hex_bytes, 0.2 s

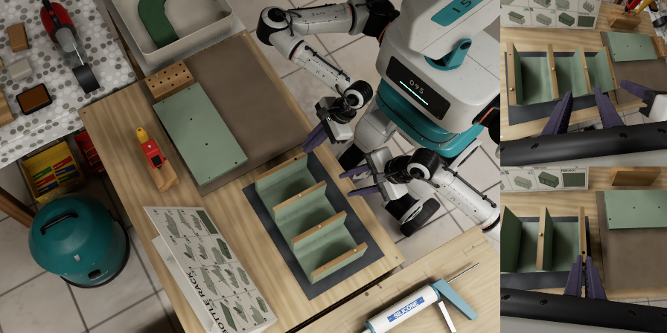R 101 1452 676, -47 87 -16, -33 0 95, 6. L 204 1384 530, -56 82 13, -40 -41 82, 44. Base. Camera 1628, -4 92 39, 100 5 0

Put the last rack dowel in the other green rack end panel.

8987FB8CE800800800FF4800800800800800800A86800800800
